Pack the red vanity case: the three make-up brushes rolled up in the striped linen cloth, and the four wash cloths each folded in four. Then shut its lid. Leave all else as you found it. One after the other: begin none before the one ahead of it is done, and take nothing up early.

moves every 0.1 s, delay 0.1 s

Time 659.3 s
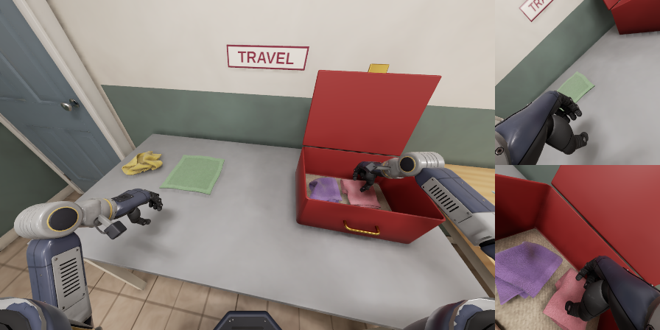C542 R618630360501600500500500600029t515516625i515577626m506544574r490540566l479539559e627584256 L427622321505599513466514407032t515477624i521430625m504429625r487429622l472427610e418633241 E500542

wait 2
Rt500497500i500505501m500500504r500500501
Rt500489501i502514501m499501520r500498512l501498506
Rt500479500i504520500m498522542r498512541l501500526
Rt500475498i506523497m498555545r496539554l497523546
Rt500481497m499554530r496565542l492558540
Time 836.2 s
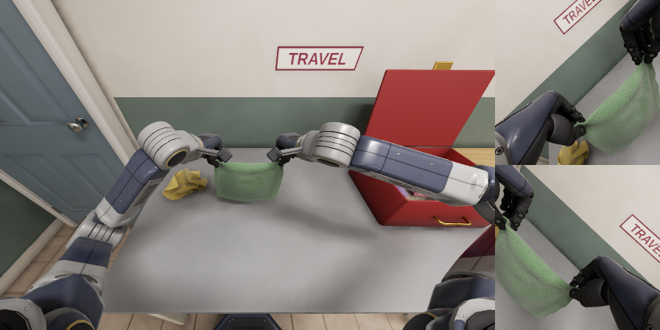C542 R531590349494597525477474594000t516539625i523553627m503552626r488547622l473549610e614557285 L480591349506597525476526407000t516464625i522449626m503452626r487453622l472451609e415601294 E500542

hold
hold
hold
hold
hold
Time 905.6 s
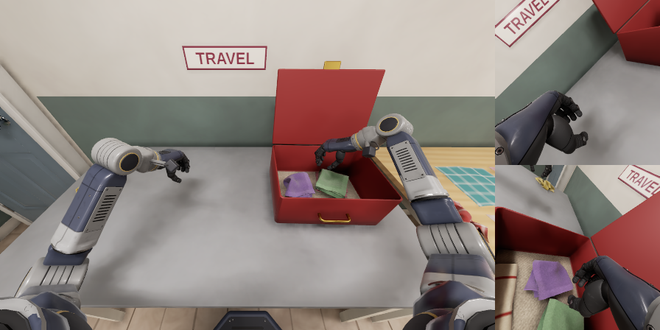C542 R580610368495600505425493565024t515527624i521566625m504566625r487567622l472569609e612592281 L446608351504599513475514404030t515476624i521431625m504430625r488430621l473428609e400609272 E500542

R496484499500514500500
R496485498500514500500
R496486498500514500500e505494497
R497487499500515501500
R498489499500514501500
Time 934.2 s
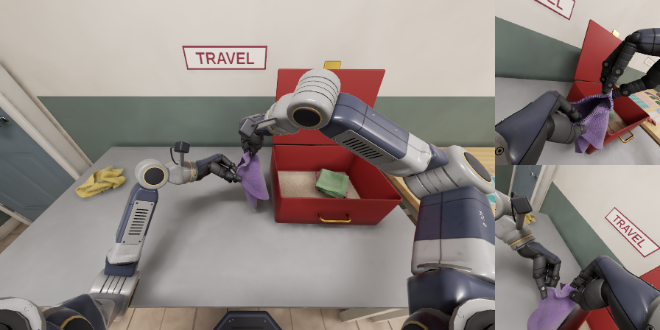C542 R505574341490598514444482581001t514536625i521551626m503553626r487547621l472549610e597560301 L497597339585550485483500401000t517463625i522449626m508449627r488453621l472451609e423627271 E500542

hold
hold
hold
hold
Rt504525489i498487494m501494496r500503501l499503500
Rt502507496i500503499m501506498r500509500l498513501
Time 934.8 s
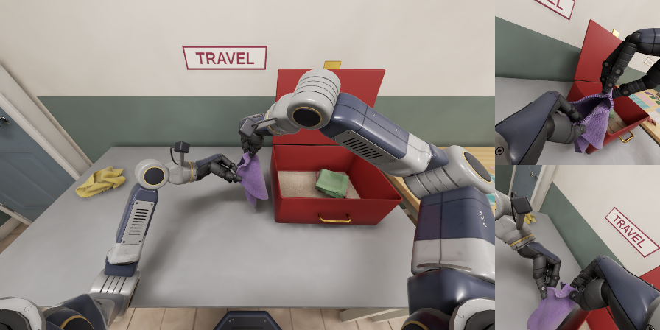C542 R505574341490598514444482581001t514536625i521551626m503553626r487548621l472550610e597560301 L497597339585550485483500401000t517463625i522449626m508449627r488453621l472451609e423627271 E500542

Rt501490500i500516501m501516500r500520501l499521501
Rt501484500i501519500m501513499r500519500l500521500
Rt501481501i500520499m500514501r501513500l502513499
Rt500490500i500510499m500507500r500509499l502507499
Rt500497500i500503499r500505500l501503499
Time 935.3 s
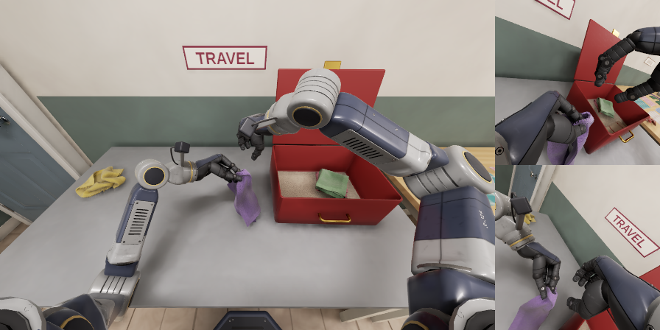C542 R505574341490598514444482581037t515520624i521574625m504571625r488569622l472573610e597560301 L497597339585550485483500401000t517463625i522449626m508449627r488453621l472451609e423627271 E500542

Rt500501500
hold
Ri500499500
hold
hold
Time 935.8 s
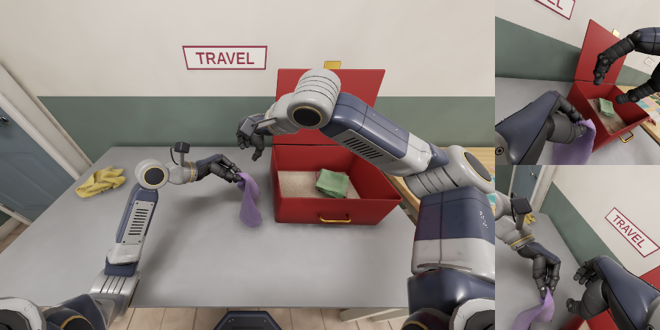C542 R505574341490598514444482581036t515521624i521572625m504572625r487573622l472575609e597560301 L497597339585550485483500401000t517463625i522449626m508449627r488453621l472451609e423627271 E500542

hold
R503496499499501501500 L497496499501500503500
R505492500498501502500 L493493499502500506500
R507489501497502503500 L489490499504500508500
R509489501496502504500 L487488499505500510500
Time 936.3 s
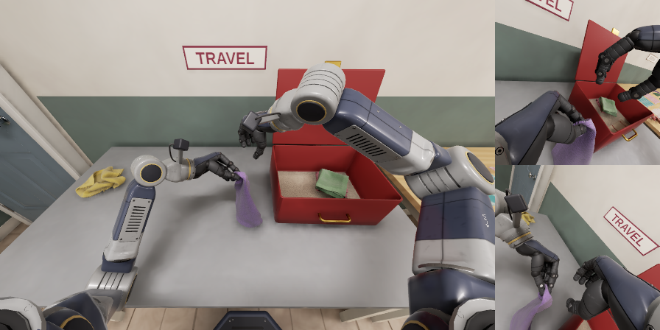C542 R507571341487598512446483582036t515521624i521572625m504572625r487573622l472575609e598560301 L494595339581557487483502401000t517463625i522449626m508449627r488453621l472451609e420624274 E500542

R509490501496502505500 L487487499504500512500
R508491501496502505500 L488486499504500512500
R507493501495502504500 L488487499505500512500
R506495501495503504500 L487487499505500512500
R505498500496504506500 L488487499505501512500
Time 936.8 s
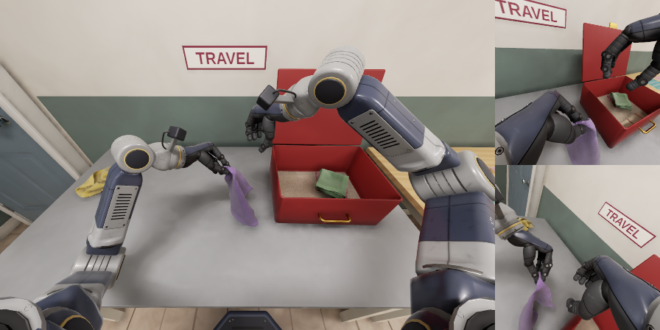C542 R511567342479598504451486586036t515521624i521572625m504572625r487573622l472575609e600561300 L486588339566575493482507402000t517463625i522449626m508449627r488453621l472451609e413614282 E500542

R505501500496504507500 L488487499505501512500
R504503500495505508500e505510496 L489486499505501511500
R504504500495505508500e507510495 L489486499505500511500
R504505500495505508500 L488487499505500512500
R504506500495505508500 L489486499505501512500
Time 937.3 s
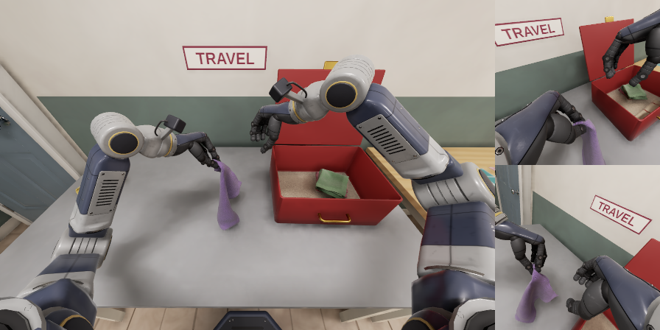C542 R513569343465594498461488591036t515521624i521572625m504572625r487573622l472575609e603567297 L479582340547588501479512403000t517463625i522449626m508449627r488453621l472451609e407601288 E500542

R503506500495505507500 L489486499505501511500
R503507499495505507500 L490487498505501511500
R503508499495505508500 L490488498505500512500e492477505
R502508499495506508500 L491488498506500512500e492478504
R502509499496505508500 L491489498506501511500e494481503
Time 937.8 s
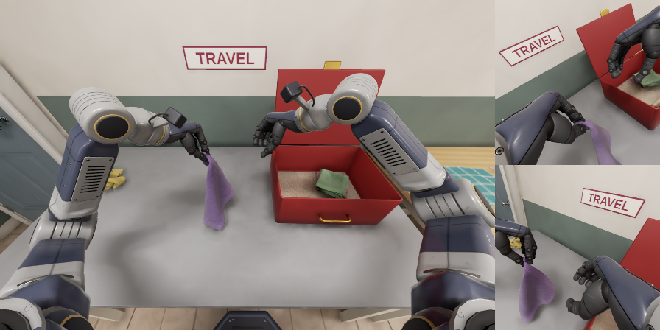C542 R514573343451587493473492596036t515521624i521572625m504572625r487573622l472575609e606576294 L472575340526596510475517405000t517462625i521449626m508449627r488453621l472451609e403589291 E500542

R501510499496505508500 L491490499505502511500
R499510499496505508500 L492491499506502511500
R497511499497504508500 L492491499507501511500
R496513499497504509500 L492491499506501511500
R495514498497504509500 L492491498506502510500
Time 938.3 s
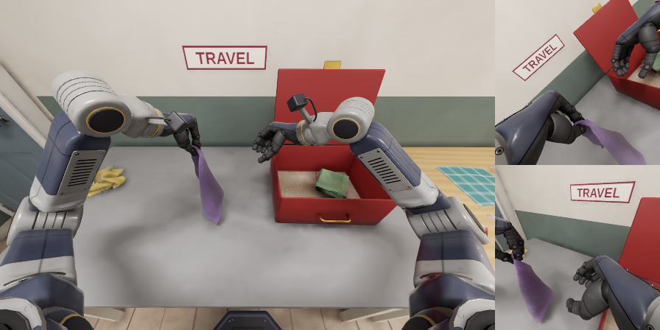C542 R512579343437577492482495598036t515521624i521572625m504572625r487573622l472575609e606587290 L467570340506598521468521408000t517462625i521449626m508449627r488453621l472451609e401580292 E500542

R493515498497504508500 L493491498507502510500
R491516498497504508500e497520492 L493492499507502511500
R490517498497504509500e496522490 L493493499506502511500
R491517498497504508500e494522491 L494493498506501510500
R492515498497503506500e495519492 L496495498505501508500
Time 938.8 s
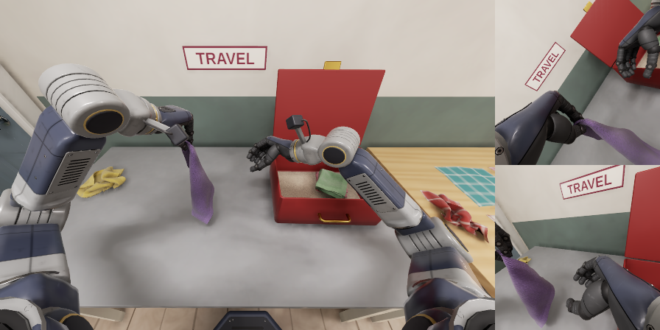C542 R507588342424565493490499599036t515521624i521572625m504572625r487573622l472575609e604599285 L462566340488594533461525412000t517462625i521449626m508449627r488453621l472451609e398574292 E500542

R494510498498502505500 L497496499503501506500
R497504498
hold
L500500499501500500500
hold
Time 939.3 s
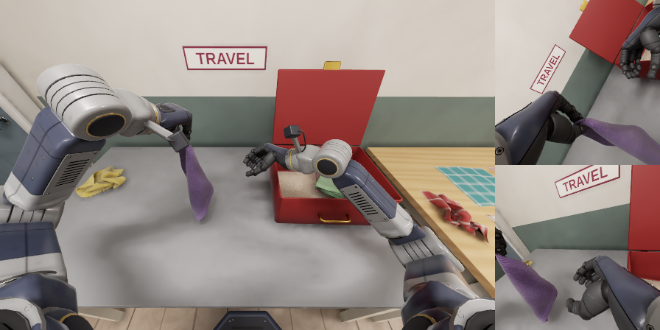C542 R505591342421562493492500600036t515521624i521572625m504572625r487573622l472575609e603603283 L461566341483592535459526413000t517462625i521449626m508449627r488453621l472451609e398573291 E500542

hold
hold
L501499498
hold
hold
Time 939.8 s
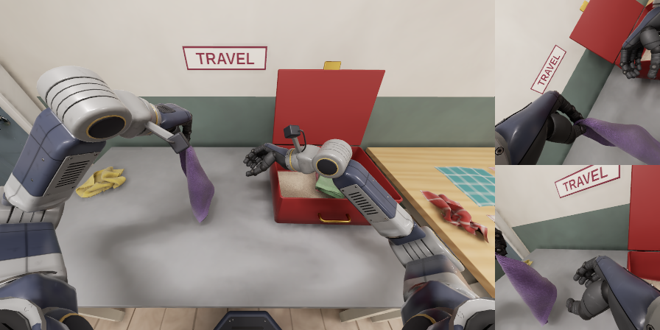C542 R505591342422562493492500600036t515521624i521572625m504572625r487573622l472575609e603603283 L461566341483592536459526413000t517462625i521449626m508449627r488453621l472451609e398573291 E500542

hold
hold
hold
hold
hold
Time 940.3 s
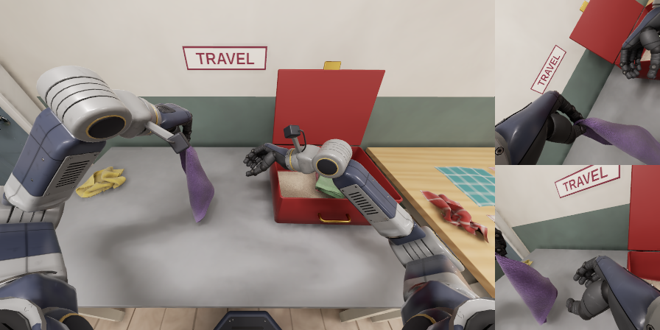C542 R505591342422562493492500600036t515521624i521572625m504572625r487573622l472575609e603603283 L461566341483592536459526413000t517462625i521449626m508449627r488453621l472451609e398573291 E500542

hold
hold
hold
hold
hold
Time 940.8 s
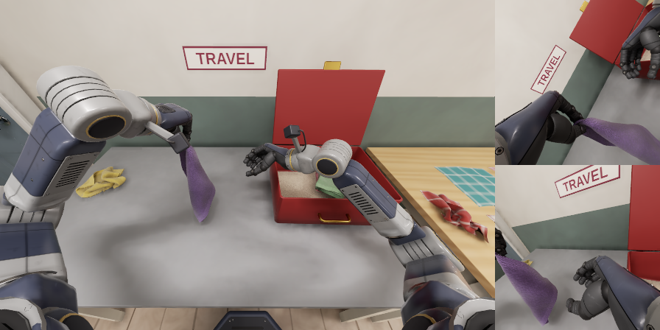C542 R505591342422562493492500600036t515521624i521572625m504572625r487573622l472575609e603603283 L461566341483592536459526413000t517462625i521449626m508449627r488453621l472451609e398573291 E500542

hold
hold
hold
hold
hold
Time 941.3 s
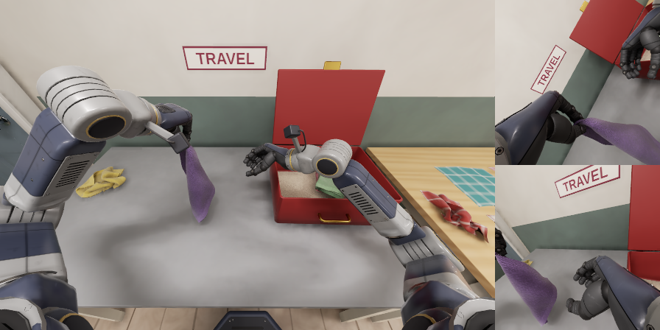C542 R505591342422562493492500600036t515521624i521572625m504572625r487573622l472575609e603603283 L461566341483592536459526413000t517462625i521449626m508449627r488453621l472451609e398573291 E500542

hold
hold
hold
hold
hold
hold
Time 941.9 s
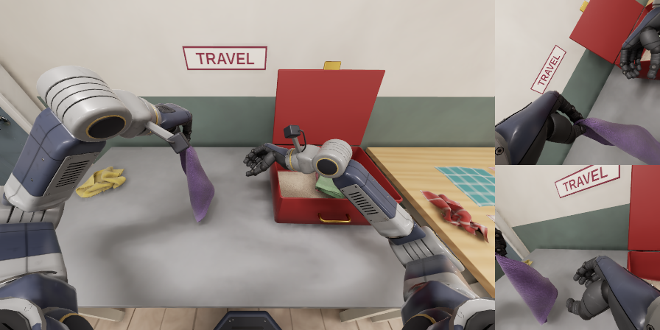C542 R505591342422562493492500600036t515521624i521572625m504572625r487573622l472575609e603603283 L461566341483592536459526413000t517462625i521449626m508449627r488453621l472451609e398573291 E500542

hold
hold
hold
hold
hold
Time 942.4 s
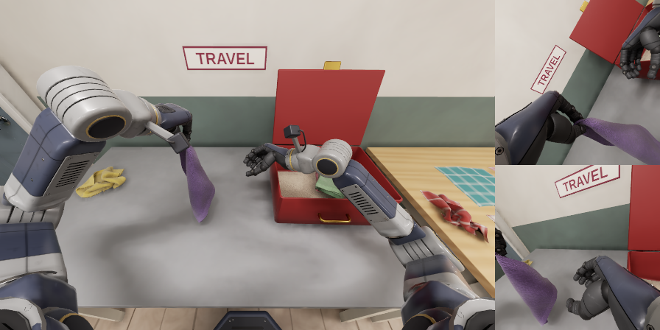C542 R505591342422562493492500600036t515521624i521572625m504572625r487573622l472575609e603603283 L461566341483592536459526413000t517462625i521449626m508449627r488453621l472451609e398573291 E500542

hold
hold
hold
hold
hold
hold
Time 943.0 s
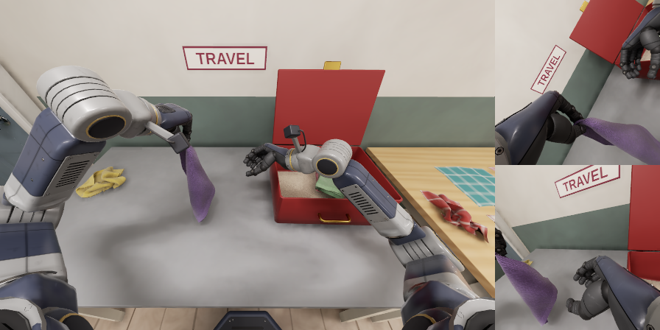C542 R505591342422562493492500600036t515521624i521572625m504572625r487573622l472575609e603603283 L461566341483592536459526413000t517462625i521449626m508449627r488453621l472451609e398573291 E500542

hold
hold
hold
L500499499500503500500
L500499499500507500500
L499499498501511500500
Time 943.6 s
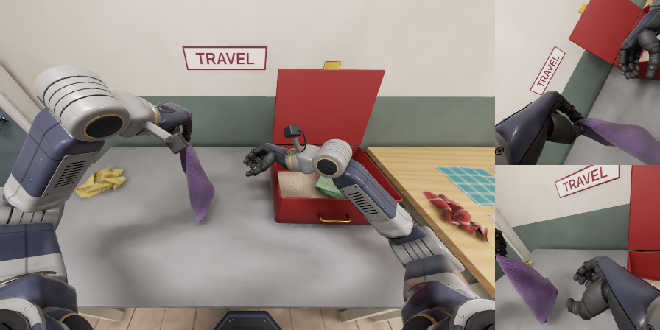C542 R505591342422562493492500600036t515521624i521572625m504572625r487573622l472575609e603603283 L461565341485592536454526415000t517462625i521449626m508449627r488453621l472451609e397574290 E500542

L499500498501513500500
L499500499501514500500
L500499499501514500500
L500499498500514500500e496510493
L500499498500515500500
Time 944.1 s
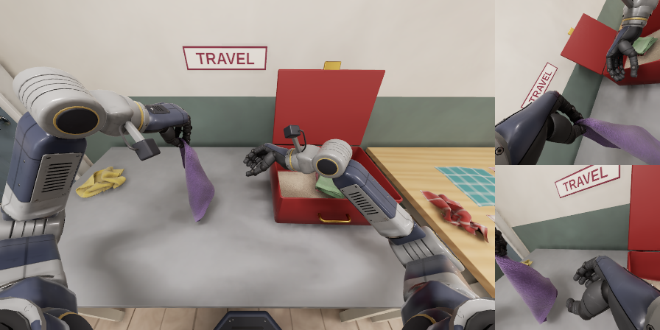C542 R505591342422562493492500600036t515521624i521572625m504572625r487573622l472575609e603603283 L461565341494591540436527429000t517462625i521449626m508449627r488453621l472451609e396581287 E500542

L500499499501514500500
L499500499501514500500
L499500499501514500500
L500499499501514500500
L500499499500514500500
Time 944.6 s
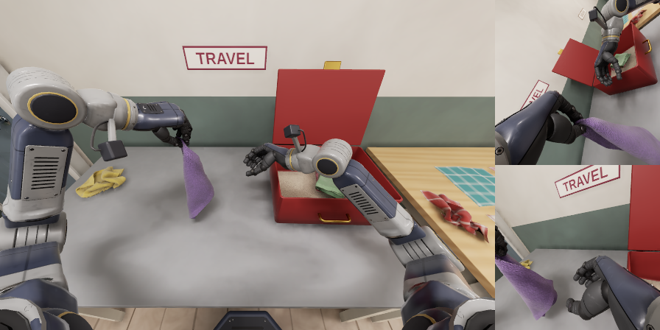C542 R505590342422562493492500600036t515521624i521572625m504572625r487573622l472575609e603603283 L461565341506591542417528451000t517462625i521449626m508449627r488453621l472451609e396587285 E500542

L500500499500514500500
L500499499501514500500
L500499499501514501500
L500500499501514501500
L500500499501514500500
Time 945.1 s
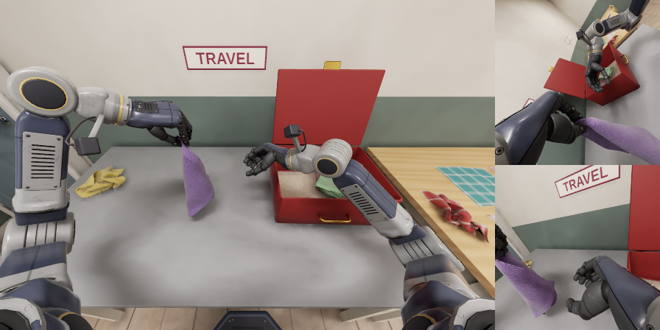C542 R505590342422562493492500600036t515521624i521572625m504572625r487573622l472575609e603603283 L461565341516590540407527476000t517462625i521449626m508449627r488453621l472451609e398589287 E500542

L500499499500514500500
L500499499500514500500
L500499499501514500500e503496505
L500499499501514500500
L500499499501514501500
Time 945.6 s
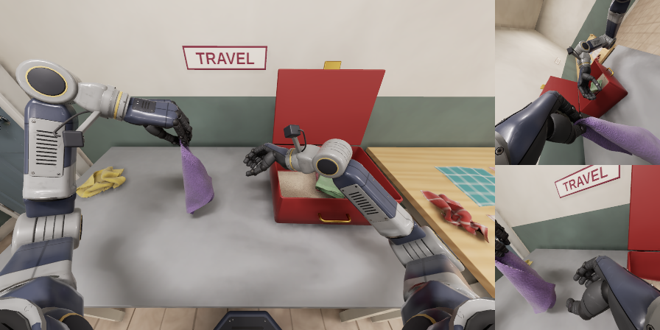C542 R505590342422562493492500600036t515521624i521572625m504572625r487573622l472575609e603603283 L461565341527590535404528502000t517462625i521449626m508449627r488453621l472451609e400588289 E500542

L500499499501514500500
L500500499500514500500
L500500500500514501500e502489506
L500499500501514501500e497484503
L500499499501514500500e496483502
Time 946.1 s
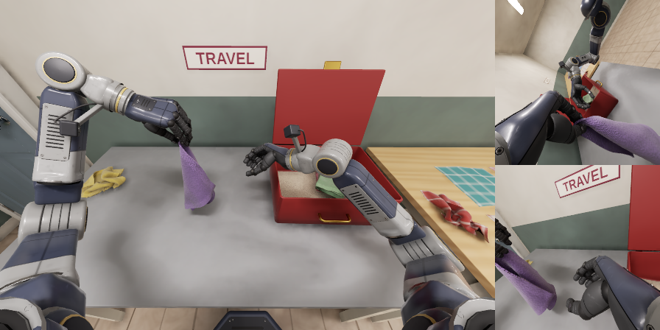C542 R505590342422562493492500600036t515521624i521572625m504572625r487573622l472575609e603603283 L462565341534590527408527529000t518462625i521449626m508449627r488453621l472451609e402583293 E500542

L500499499501514500500e499486503
L500499500501513500500e501485505
L501500500500511500500e501487504
L501500499500507500500
L500499498500504500500
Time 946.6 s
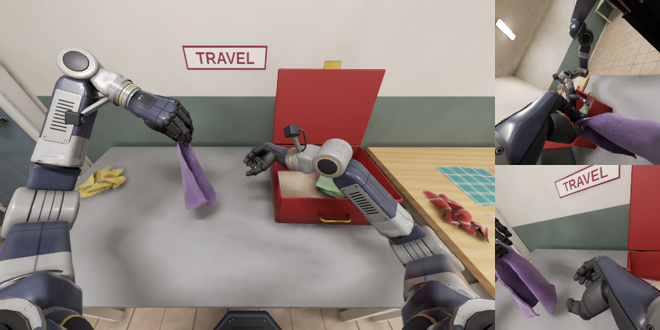C542 R505590342422562493492500600036t515521624i521572625m504572625r487573622l472575609e603603283 L462565341540590520416526548000t518462625i521449626m508450627r488453621l472451609e402576294 E500542

Le499495500
hold
L500500499
hold
hold
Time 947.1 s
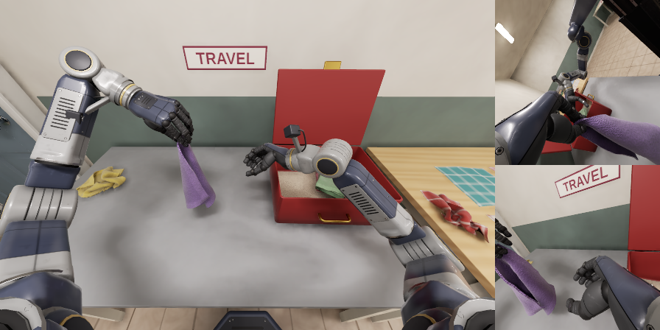C542 R505590342422562493492500600036t515521624i521572625m504572625r487573622l472575609e603603283 L462565341540589519417527549000t518462625i521449626m508450627r488453621l472451609e401575294 E500542

hold
hold
hold
hold
hold
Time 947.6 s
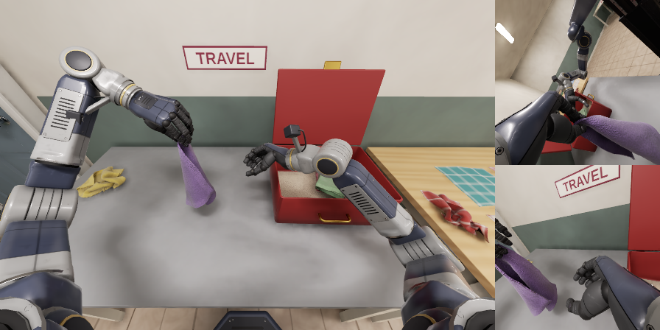C542 R505590342422562493492500600036t515521624i521572625m504572625r487573622l472575609e603603283 L462565341540589519417527549000t518462625i521449626m508450627r488453621l472451609e401575294 E500542

hold
hold
hold
hold
hold
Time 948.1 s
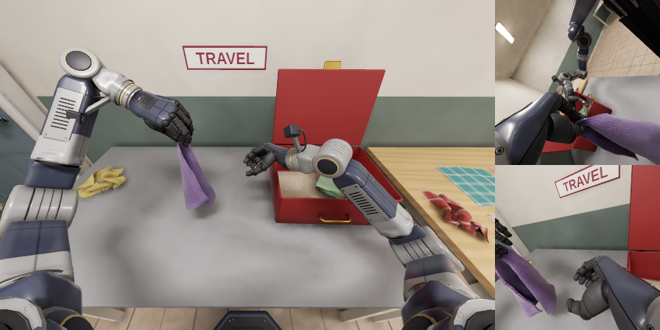C542 R505590342422562493492500600036t515521624i521572625m504572625r487573622l472575609e603603283 L462565341540589519417527549000t518462625i521449626m508450627r488453621l472451609e401575294 E500542

hold
hold
hold
hold
hold
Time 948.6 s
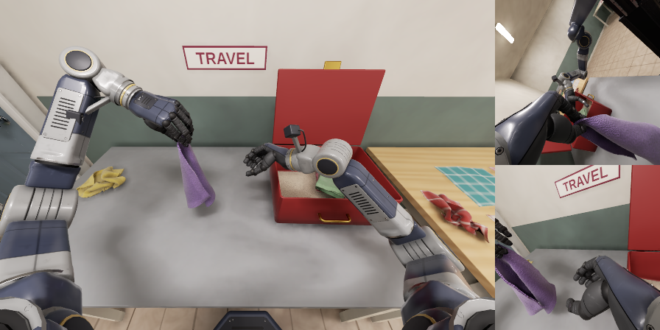C542 R505590342422562493492500600036t515521624i521572625m504572625r487573622l472575609e603603283 L462565341540589519417527549000t518462625i521449626m508450627r488453621l472451609e401575294 E500542

hold
hold
hold
hold
hold
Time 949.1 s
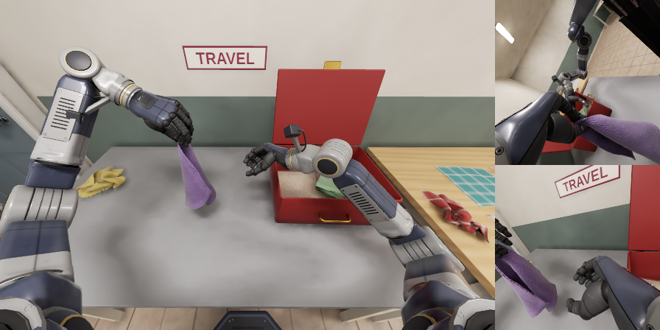C542 R505590342422562493492500600036t515521624i521572625m504572625r487573622l472575609e603603283 L462565341540590519417527549000t518462625i521449626m508450627r488453621l472451609e401575294 E500542

hold
hold
hold
hold
hold
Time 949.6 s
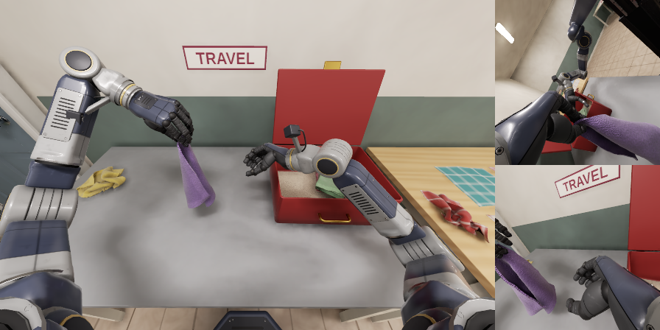C542 R505590342422562493492500600036t515521624i521572625m504572625r487573622l472575609e603603283 L462565341540589519417527549000t518462625i521449626m508450627r488453621l472451609e401575294 E500542

hold
hold
hold
hold
hold
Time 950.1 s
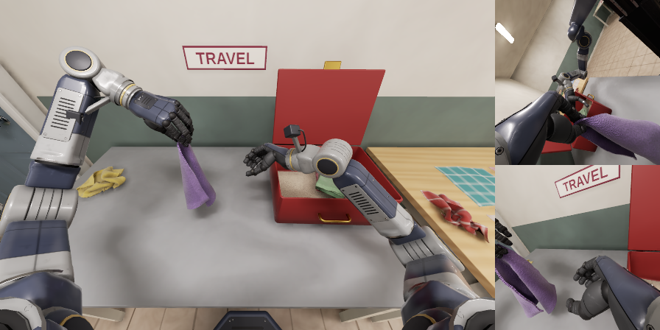C542 R505590342422562493492500600036t515521624i521572625m504572625r487573622l472575609e603603283 L462565341540589519417527549000t518462625i521449626m508450627r488453621l472451609e401575294 E500542

hold
hold
hold
hold
hold
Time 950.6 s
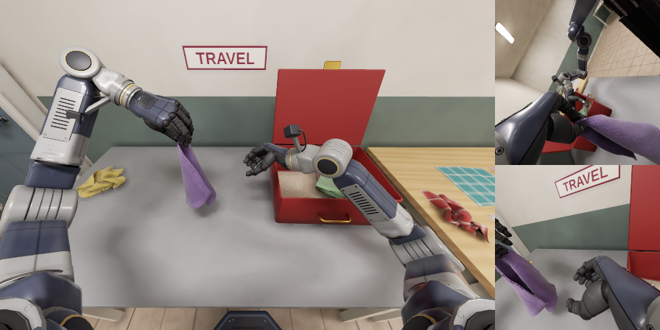C542 R505590342422562493492500600036t515521624i521572625m504572625r487573622l472575609e603603283 L462565341540589519417527549000t518462625i521449626m508450627r488453621l472451609e401575294 E500542

hold
hold
hold
hold
hold
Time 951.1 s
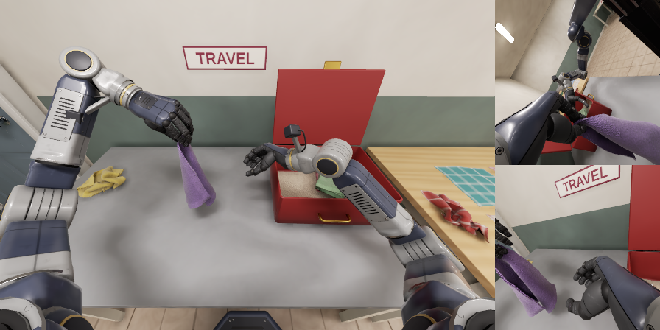C542 R505590342422562493492500600036t515521624i521572625m504572625r487573622l472575609e603603283 L462565341540589519417527549000t518462625i521449626m508450627r488453621l472451609e401575294 E500542

hold
hold
hold
hold
hold
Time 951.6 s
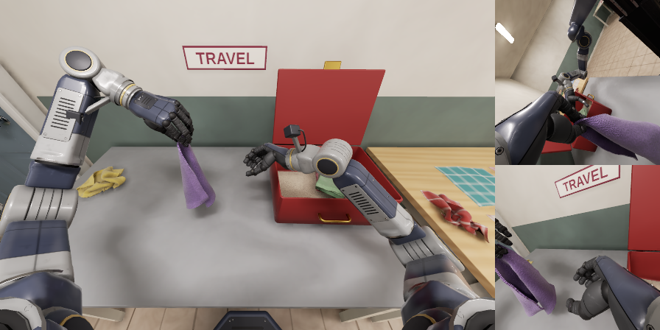C542 R505590342422562493492500600036t515521624i521572625m504572625r487573622l472575609e603603283 L462565341540589519417527549000t518462625i521449626m508450627r488453621l472451609e401575294 E500542

hold
hold
hold
hold
hold
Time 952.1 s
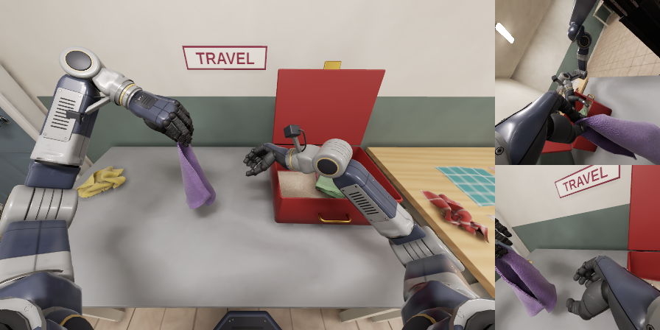C542 R505590342422562493492500600036t515521624i521572625m504572625r487573622l472575609e603603283 L462565341540589519417527549000t518462625i521449626m508450627r488453621l472451609e401575294 E500542

hold
hold
hold
hold
hold
hold
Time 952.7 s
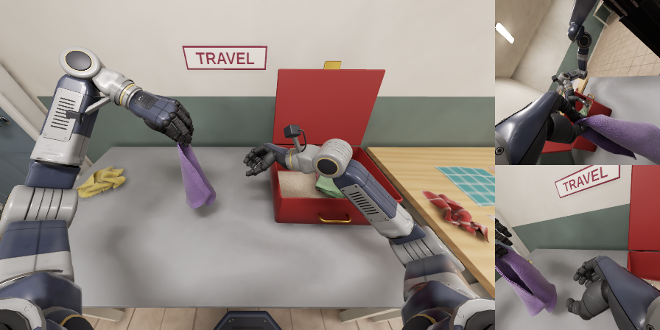C542 R505590342422562493492500600036t515521624i521572625m504572625r487573622l472575609e603603283 L462565341540590519417527549000t518462625i521449626m508450627r488453621l472451609e401575294 E500542

hold
hold
hold
hold
hold
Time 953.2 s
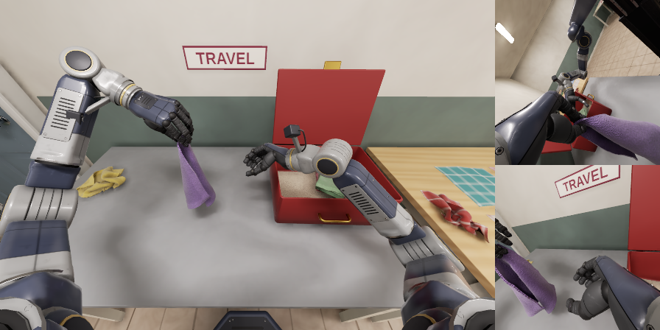C542 R505590342422562493492500600036t515521624i521572625m504572625r487573622l472575609e603603283 L462565341540589519417527549000t518462625i521449626m508450627r488453621l472451609e401575294 E500542

hold
hold
hold
hold
hold
hold
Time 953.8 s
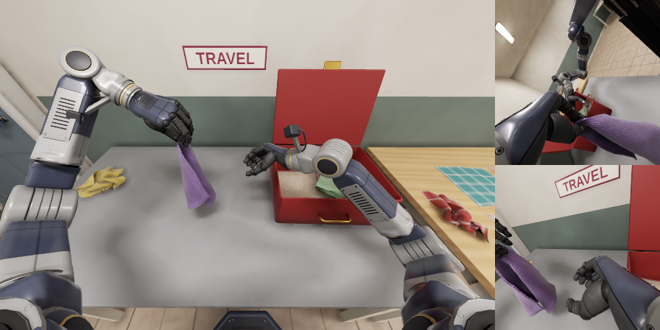C542 R505590342422562493492500600036t515521624i521572625m504572625r487573622l472575609e603603283 L462565341540590519417527549000t518462625i521449626m508450627r488453621l472451609e401575294 E500542

hold
hold
hold
hold
hold
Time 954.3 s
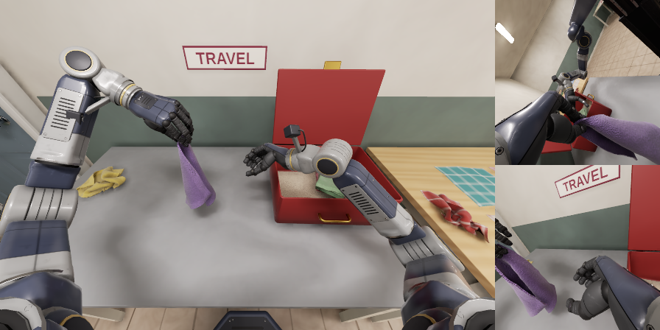C542 R505590342422562493492500600036t515521624i521572625m504572625r487573622l472575609e603603283 L462565341540589519417527549000t518462625i521449626m508450627r488453621l472451609e401575294 E500542

hold
hold
hold
hold
hold
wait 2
